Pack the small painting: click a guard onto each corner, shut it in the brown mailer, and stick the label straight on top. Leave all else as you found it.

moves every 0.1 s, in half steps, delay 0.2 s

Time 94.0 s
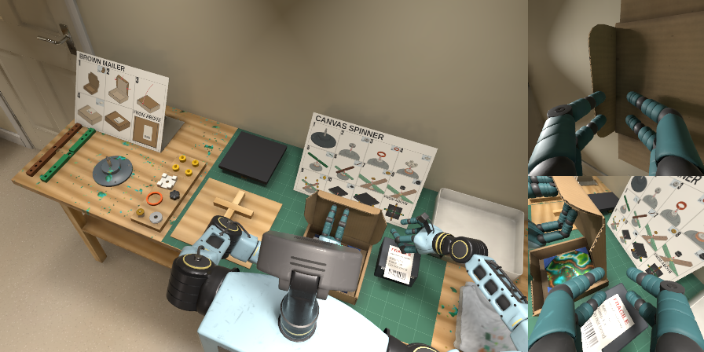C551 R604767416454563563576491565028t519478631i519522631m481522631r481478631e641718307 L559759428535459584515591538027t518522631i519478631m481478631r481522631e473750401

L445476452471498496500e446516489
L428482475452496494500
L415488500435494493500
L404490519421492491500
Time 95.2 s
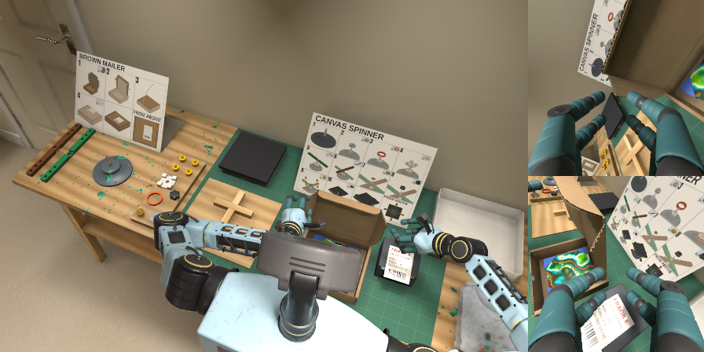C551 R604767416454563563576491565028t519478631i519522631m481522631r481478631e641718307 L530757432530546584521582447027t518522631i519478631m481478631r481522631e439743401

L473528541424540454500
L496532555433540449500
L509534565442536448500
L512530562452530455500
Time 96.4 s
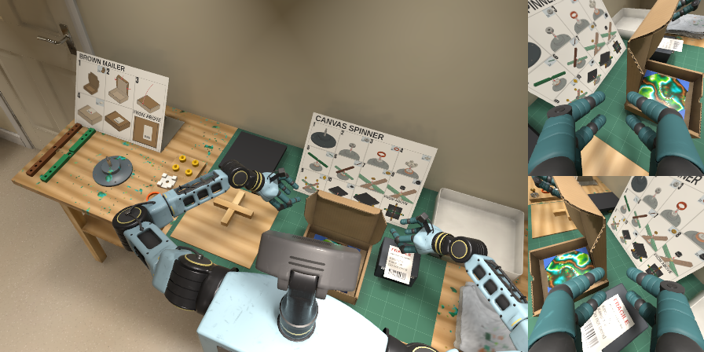C551 R604767416454563563576490564028t519478631i519522631m481522631r481478631e641718307 L525767448576563513509510401027t518522631i519478631m481478631r481522631e421731395

hold
hold
R502498496
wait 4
R488498508 L513498495
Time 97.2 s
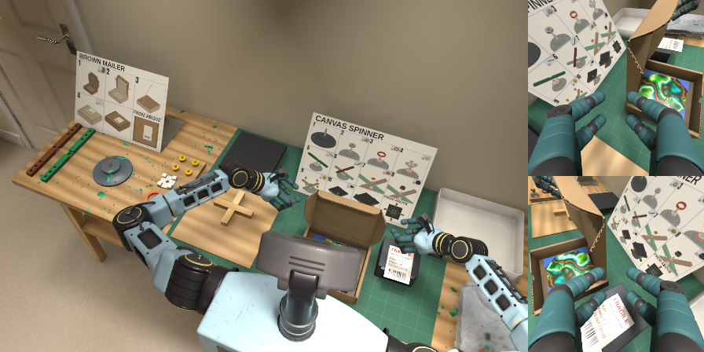C551 R604767416454563563576491565028t519478631i519522631m481522631r481478631e641718307 L525767448576563513509510401027t518522631i519478631m481478631r481522631e421731395

R475498517500498500500 L527498492498500499500
R465498520 L536498487
R464500517 L536500487
R471500511500494500500 L530500487499504502500
R474500508501486498500 L525500489501512503500
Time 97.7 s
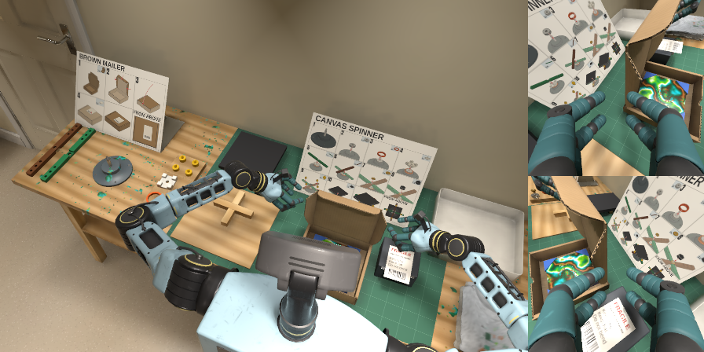C551 R602767418454563563575491565028t519478631i519522631m481522631r481478631e641719309 L528767448577563513509510401027t518522631i519478631m481478631r481522631e423732396

R480498511499474497500 L520498494501526503500
R481500513498460495500 L522498499503540503500t500501500
R483500519498450495500t500499501 L523498503502552505500
R483500519498444495500 L525500502502558505500t500502500
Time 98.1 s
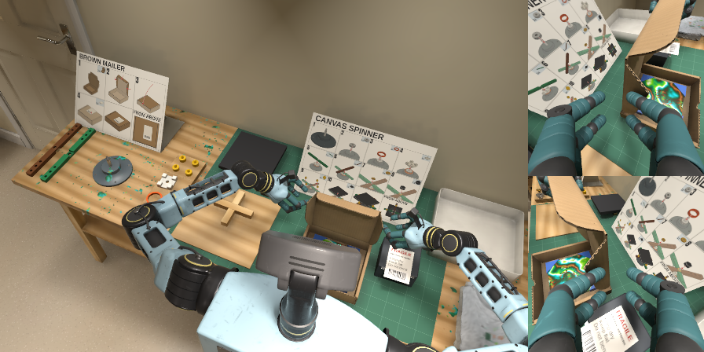C551 R598767420451563560571490569027t519479631i519522631m481522631r481478631e640720313 L532767446576564509504510401026t518521631i519478631m481478631r481522631e427734398

R483498519500446496500 L523498502500554504500
R485498515499452497500t500497501 L522498499501546503500t501504501
R487496510499468497500 L517498496501532503500
Rt500497501 L511498496
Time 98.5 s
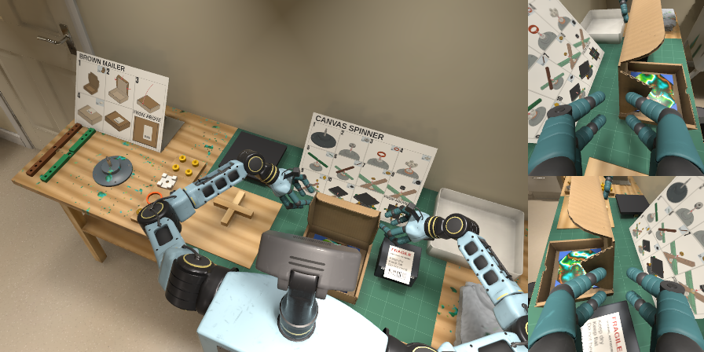C551 R595767422438565544550490586026t519480631i519522631m481522631r481478631e638723322 L535767447574566489476510403026t518520630i519478631m481478631r481522631e436736403

hold
hold
hold
hold
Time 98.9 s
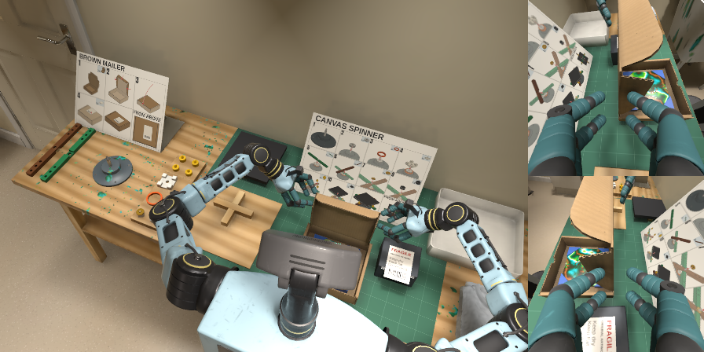C551 R594767424433566534537490592028t518478631i519522631m481522631r481478631e635723328 L537767447571567479463510408028t518522631i519478631m481478631r481522631e442736406

Rt501498500
R496500498501498498500 L502498496500500500500
R491500496504488495500 L502500490506510501500
R486500492508476492500e492496518 L505500485511524500500
R477502488514460489500t501499500e487496529 L506502476518540499500
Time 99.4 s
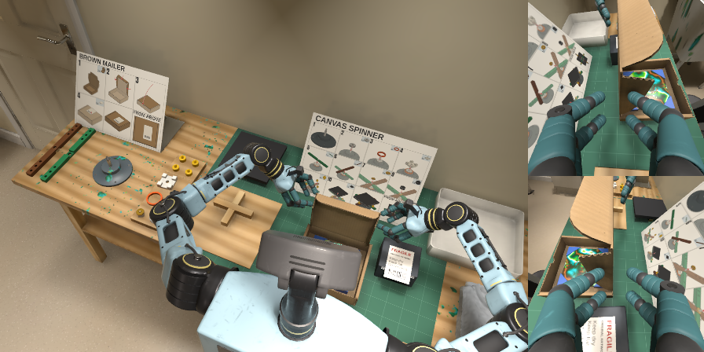C551 R594767424433566534537490592028t518477631i519522631m481522631r481478631e635723328 L537767446571567478462510408029t518523631i519478631m481478631r481522631e442736406

R472502483518448484500 L507502468523552502500t501500500
R467504481518440479500 L510504463525560502500
R467506477519438478500t501500500 L508508458528560506500e536488518
R463514464519448478500t501501500 L503514449529550504500e512494507
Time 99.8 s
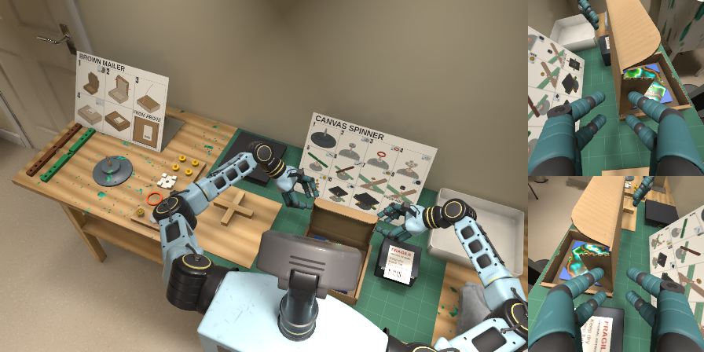C551 R592767422432568526520483596029t518477631i519522631m481522631r481478631e634723331 L538767444567569472447517417029t519523631i519478631m481478631r481522631e445736407

R462522453522462479500t501502500 L496522439530536500500t500499500e479500493
R462534437529478480500t501503501 L486534428533522495500
R462544427531490483500t500503501 L478546421534512491500t500498500
R466550428532496486500 L475550423533504488500
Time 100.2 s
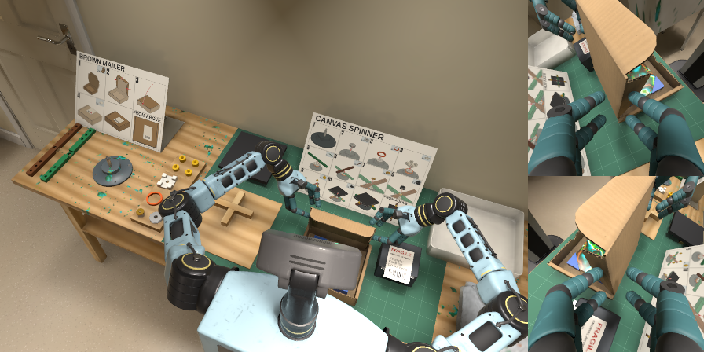C551 R587769418434574514489473596030t519476631i519522631m481522631r481478631e633722333 L538769437557575465426527438029t519524631i519478631m481478631r481522631e447735408

R469550436530500487500t500503500 L477550433532502488500t500497500
R473552447528500491500t500504499 L481552444527500488500
R477552453526500490500 L482552451526500490500t500497500
R483558455528500491500 L483558455526500490500
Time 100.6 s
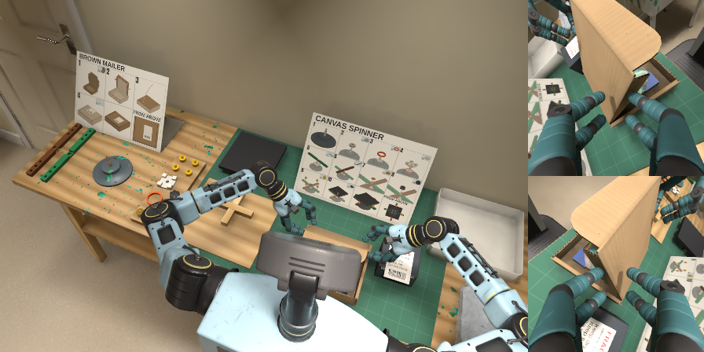C551 R583776407440577523482459589029t519476632i519522631m481522631r481478631e637724322 L534776427559577476425541448029t519523631i519478631m481478631r481522631e435737402

R486560457529500489500 L481562459529500489500
R490560463526496485500 L480560465529506493500
R494552469521490481500e503504479 L481554474529512499500t501498500
R499542478514482478500t500502500e501498498 L486542483525518507500
